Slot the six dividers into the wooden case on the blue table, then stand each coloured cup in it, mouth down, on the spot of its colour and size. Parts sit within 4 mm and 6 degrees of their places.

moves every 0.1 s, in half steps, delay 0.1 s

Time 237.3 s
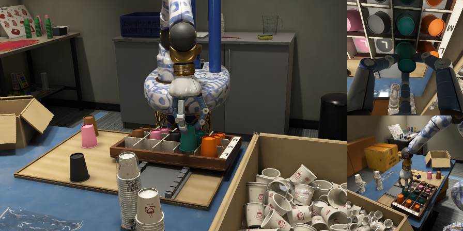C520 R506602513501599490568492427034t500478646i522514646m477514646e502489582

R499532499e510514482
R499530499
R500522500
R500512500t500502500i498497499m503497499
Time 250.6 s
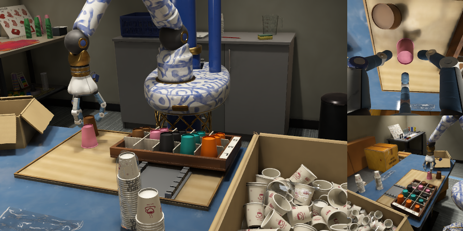C520 R425608554500600500568500427057t500463646i531518646m468518647e467488594

R500504500t500502500i498499500m502499500
R500512500t500504500i496498500m504497500
R500522500501500499500
R500526500t500504500i496498500m504497500
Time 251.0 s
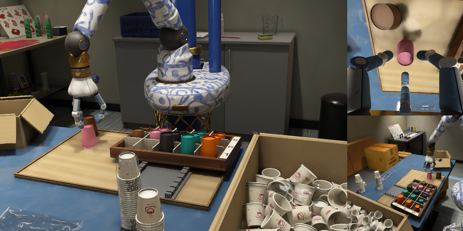C520 R425610554500600500568500427052t500466646i529517646m470517647e466489593

R500524500t500504500i496498500m505498500
R500516500i496498500m505498500
R500510500t500504500i496498500m505498500
Rt500504500i496498500m504497500
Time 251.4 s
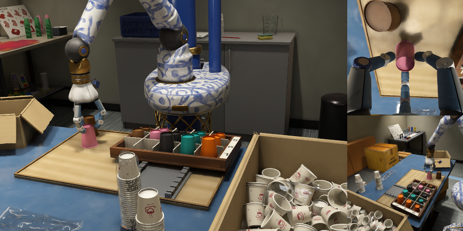C520 R425614554500600501568500427042t500470646i525514646m476514647e464491591

Ri496498500m504497500
Rt500504500i496498500m504497500
Rt500501500i498498499m503499499
Rt500502499i497498498m505498498
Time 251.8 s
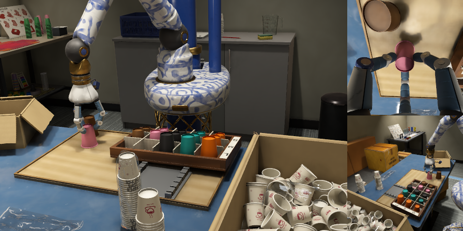C520 R425614554500600501568500427036t500473647i522513647m478512647e464491591

R500498500
R500486500m504498498
R501472499
R511450495
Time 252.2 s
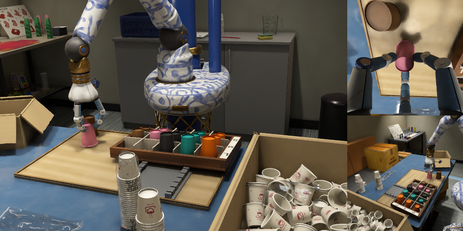C520 R425612554500600501568500427035t500473646i522513646m479512646e465491591

R525430485499500501500m503498499
R550430472497500500500
R575440457497500500500
R589460446496500501500
